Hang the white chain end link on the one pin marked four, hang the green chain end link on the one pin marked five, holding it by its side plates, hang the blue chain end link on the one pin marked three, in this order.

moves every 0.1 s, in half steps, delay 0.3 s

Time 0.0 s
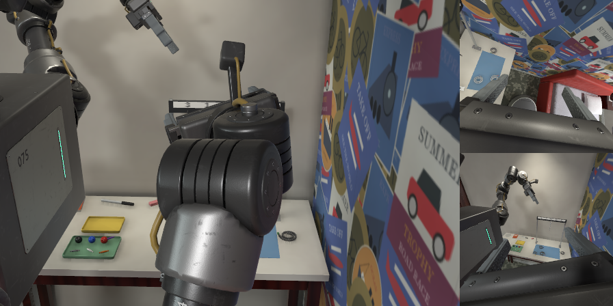C524 R496551405479511597594474523110e488593304 L469556531560574471497466406110e374541565

hold
R500502500 L500502500
R500508500e500508500 L500508500e500508500
R500518500e500518500 L500518500e500518500
R500528500e500530500 L500528500e500530500
R500536500e500538500 L500536500e500538500
R500544500e500544500 L500546500e500546500
R500552500e499552498 L500554500e499552503
R500558500e496556498 L500558500e501556504
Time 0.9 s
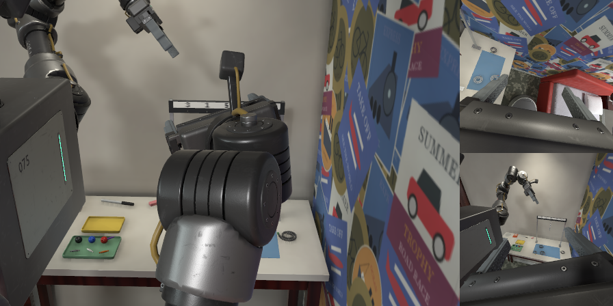C524 R496554405479511597594474523110e488596304 L469560531560574471497466406110e374544565

R500554500e497552499 L500552500e501550502
R500548500e500548500 L500546500e500546500
R499546498e500546500 L499546498e500546500
R499544498e500544500 L499544498e500546500
R500546500e500546500 L499544498e500546500
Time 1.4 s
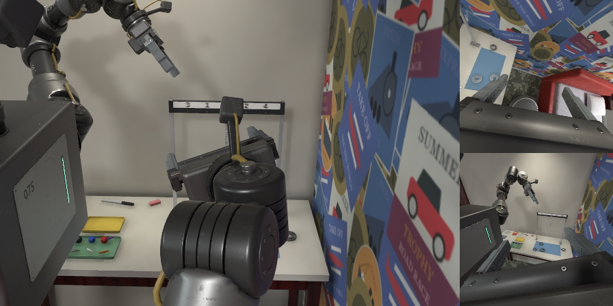C524 R496567405479511597594474523110e487609304 L469573531560574471497466406110e374557566

R500546500e500546500 L500546500e500544500
R500546500e500544500 L500546500e500544500
R500542500e500542500 L500542500e500542500
R500540500e500542500 L500540500e500542500
R500540500e500542500 L500540500e499542498
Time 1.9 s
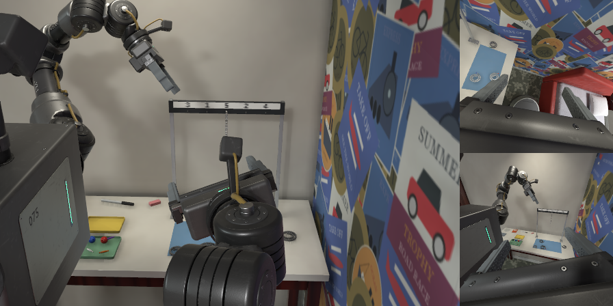C524 R496579405479511597594474523110e487620304 L469584531560574471497466406110e374568566

R500544500e500546500 L500544500e499544498
R500548500e500548500 L500548500e500548500
R500548500e500548500 L500548500e501548502
R500546500e500546500 L500546500e500546500
R500544500e500544500 L500544500e499544498
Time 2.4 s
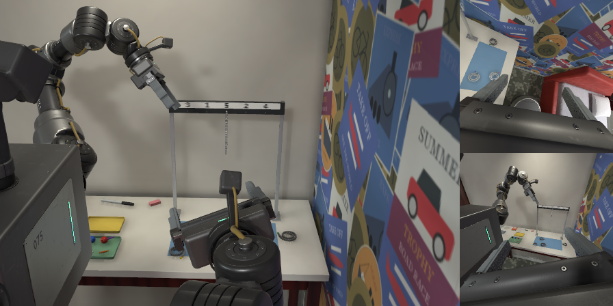C524 R496589405479511597594474523110e487631304 L469595531560574471497466406110e374579566

R499546498e500546500 L499546498e500546500
R499546498e500546500 L499544498e500546500
R500544500e500546500 L500544500e500546500
R500546500e500546500 L500546500e500546500
R500546500e500546500 L500546500e500546500
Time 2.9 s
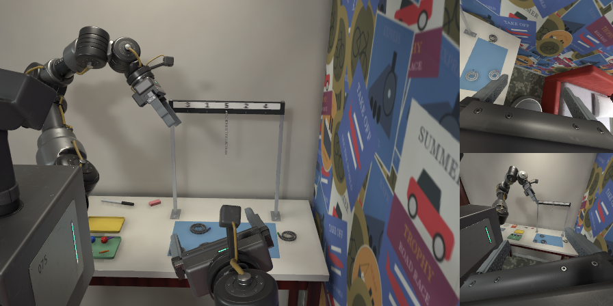C524 R496601405479511597594474523110e487643304 L469606531560574471497466406110e374590566

R500546500e500546500 L500546500e500546500
R500542500e501544502 L500542500e499544498
R500538500e503540501 L500538500e498540497
R500528500e504532502 L500528500e498530494
R499518498e501524502 L500520500
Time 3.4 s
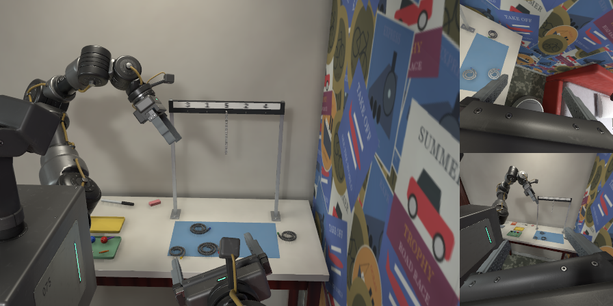C524 R496613405479511597594474523110e487654304 L469618531560574471497466406110e375602566

R499508498e500510500
hold
hold
L498500494497504499497
R500502500 L497498488494510499490
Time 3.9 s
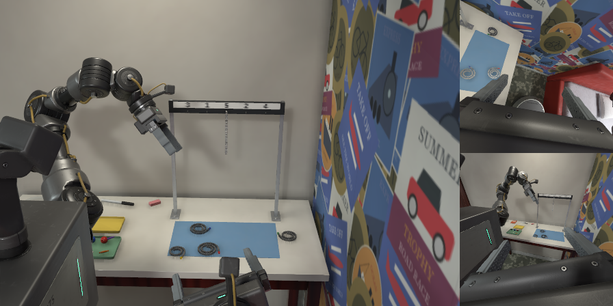C524 R496619405479511597594474523110e488661304 L469624531560574471497466406110e374609565

L497492478488518501500
L497488471483524499492
L497484463480530499500
L497482459479534497492
L497480459477534498500
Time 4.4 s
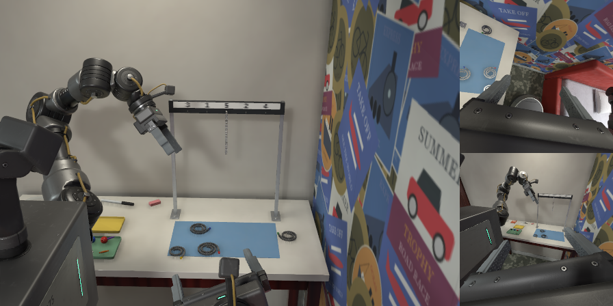C524 R496619405479511597594474523110e488661304 L468624529558573465491462408100e376611567

L497480459477534498491
L497480459478534500500
L495480460478534500492
L495480460477534498500
L493478461477534498492
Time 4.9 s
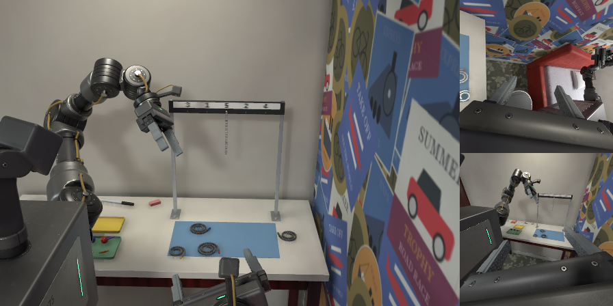C524 R496619405479511597594474523110e488661304 L467619519546563438467447422075e385619573

L493478461477534498500
L494478463477534498492
R500500500 L493478461477534498500
L494478463477534498492
L491478465477534498500
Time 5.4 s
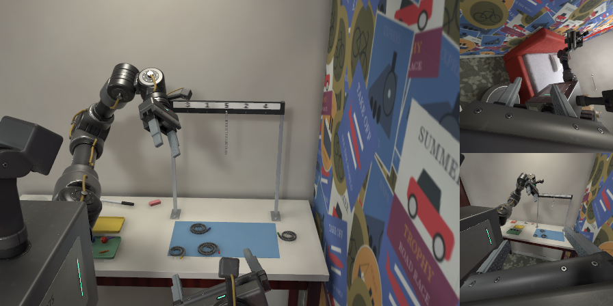C524 R496619405479511597594474523110e488661304 L466614509525549417447435446059e401629579

L490478471477536498494
L489480476477534498500
L492482481479534497496
L488484486478536496500
L487484492478536496500
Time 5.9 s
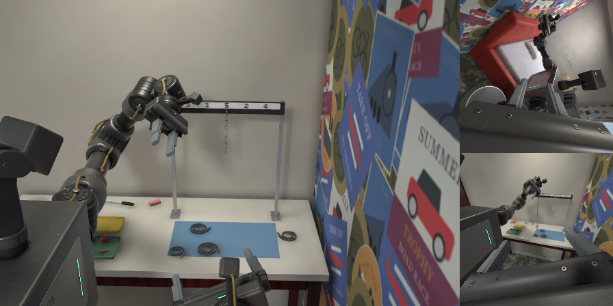C524 R496619405479511597594474523110e488661304 L464608501498532405434428477037e413638581

L486486497478536496500
L484486501479536494497
L483488507481536493500
L482490512481536493500
L482492517481536493500
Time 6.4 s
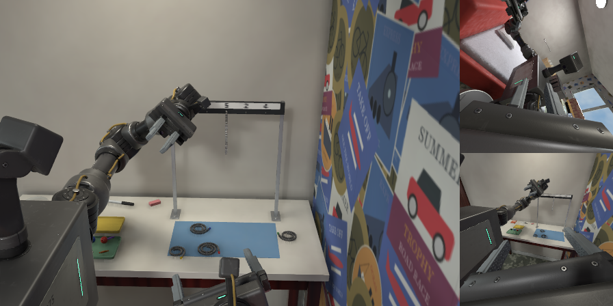C524 R496619405479511597594474523110e488661304 L460604498467514407430430514030e425641580

L482494519480536492500
L481494522480538492500
L482496524482538491500
L485498524482538491500
L488502525481536489500
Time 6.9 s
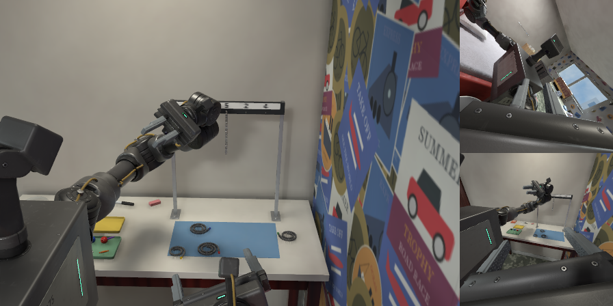C524 R496619405479511597594474523110e488661304 L456602501442503419434439545030e448652574

L490506528481536489500
L493510529482536488500
L498512530482536488500
L500512529482536488500
L499512532483538489500
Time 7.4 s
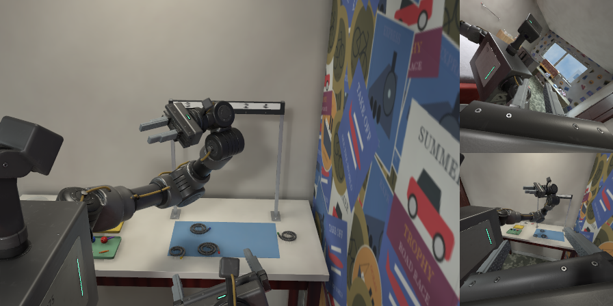C524 R496619405479511597594474523110e488661304 L453602507422498437446452569030e474666556

L498510530487538492500
L499506520492526496500
hold
hold
hold
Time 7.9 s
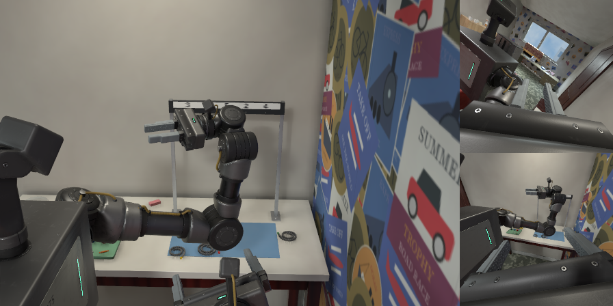C524 R496619405479511597594474523110e488661304 L453605514407499464466467588030e500672513

hold
L499500513498516497500
L498498530495532496500
L498496540496540498500
L496492544498542501500
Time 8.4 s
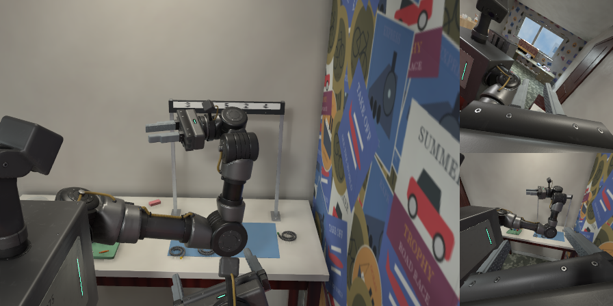C524 R496619405479511597594474523110e488661304 L453605515405499468470469590030e501671508

L495492554498542501500
L500492560497542502500e507484467
L503492563494540502500
L508492562494540502500
L513494563492540503500
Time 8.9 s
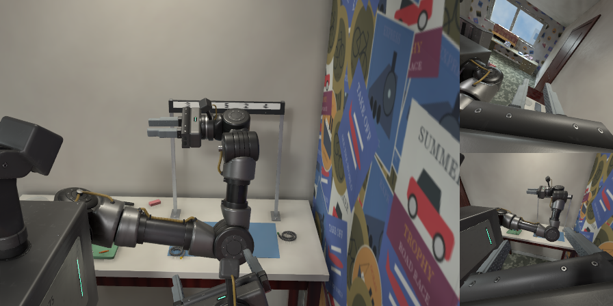C524 R496619405479511597594474523110e488661304 L452604525400500499499471596030e505665489

L520496566491542504500
L524498568486542504500
L527500566486540504500
L532504563486538504500
L537506562483538504500
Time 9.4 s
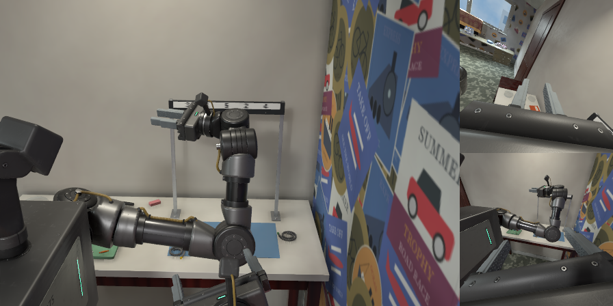C524 R496619405479511597594474523110e488661304 L455602541405499532532477592030e506662483

L541508562481538503500
L542508559481538503500
L545510557481538503500
L546510554482538502500
L549512552481536501500
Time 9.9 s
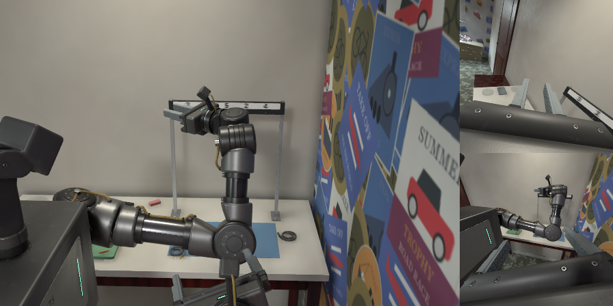C524 R496619405479511597594474523110e488661304 L463603557421502561560490579030e507657479

L549512549480536499500
L552512545480536499500
L551512540479538497500
L552512538479538497500
L551510533479536494500
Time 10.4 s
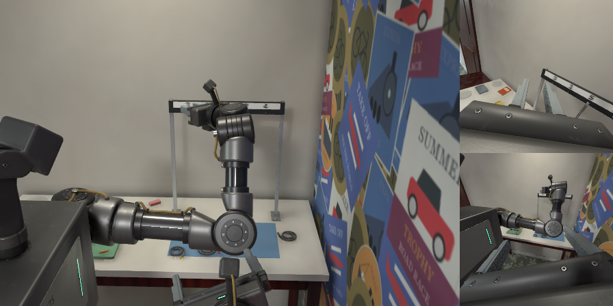C524 R496619405479511597594474523110e488661304 L475606570443513581582502558030e507648476

L551510529480536492500
L550508524480536492500
L549508523479536490500
L547508524481534489500
L544512530482532491500
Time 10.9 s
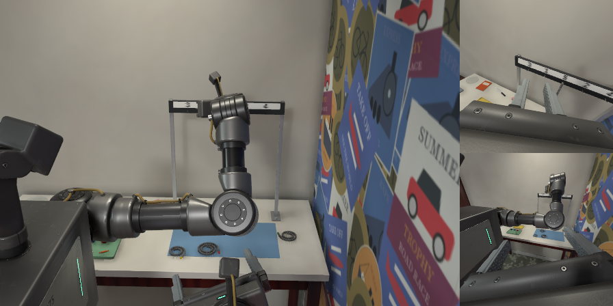C524 R496619405479511597594474523110e488661304 L489609579473531591596506526030e506632475

L538516539484528491500e489446519
L523520542489518495500e492462524
L511518538e498488523
L501514523
hold
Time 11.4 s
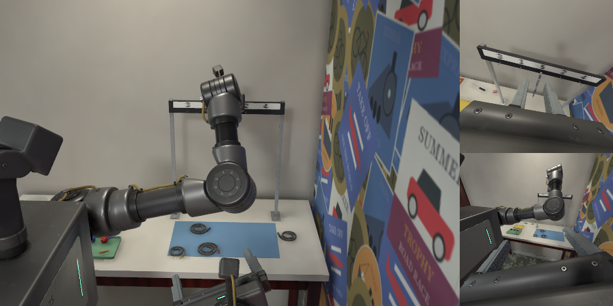C524 R496619405479511597594474523110e488661304 L500612585498545589600501501030e504621478

hold
hold
hold
hold
L500508514500500500494
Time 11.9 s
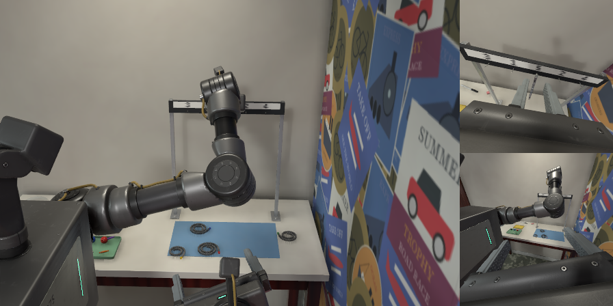C524 R496619405479511597594474523110e488661304 L501614590502547588600500498030e504619481

L501518526500500500487
L500526536
L500528539499500498491
L499522532
L499514524
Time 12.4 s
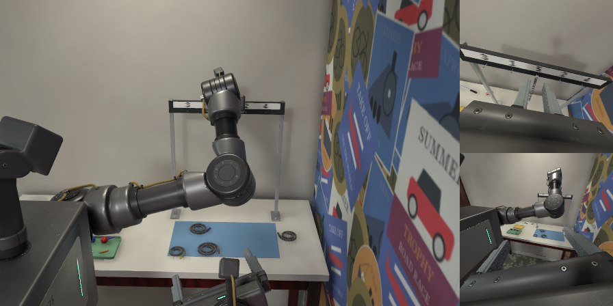C524 R496619405479511597594474523110e488661304 L501616593502547588600500498018e504620483

L501510519
L499508517
L499506513
hold
L500500500
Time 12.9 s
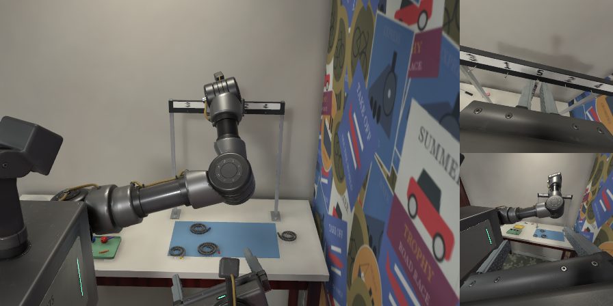C524 R496619405479511597594474523110e488661304 L501621600502547588600500498016e505622489

L501498497500500500484
hold
L500500500
hold
hold
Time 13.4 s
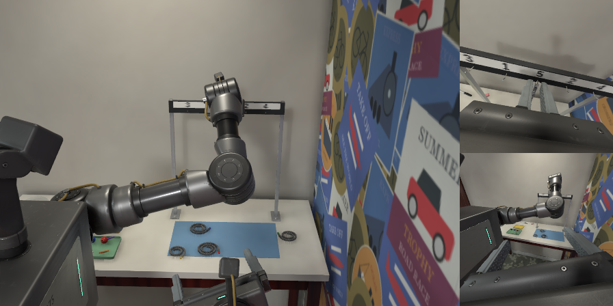C524 R496619405479511597594474523110e488661304 L501621601502547588600500498011e505623490

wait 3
L500500500493500500500
L501498497486500500500
L500496493481500501500
L501494490479500502500e480440506
L500492486478500500500e474430498
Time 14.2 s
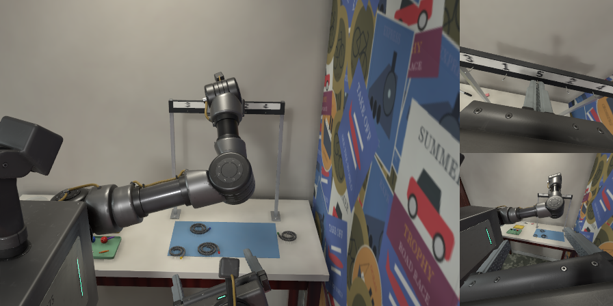C524 R496619405479511597594474523110e488661304 L501621601502548588600500498003e505622490

L499488481480500499500e471426493
L498484475486500500500e474440483
L503482469491500501500e482458476
L524480464496500501500
L549480465
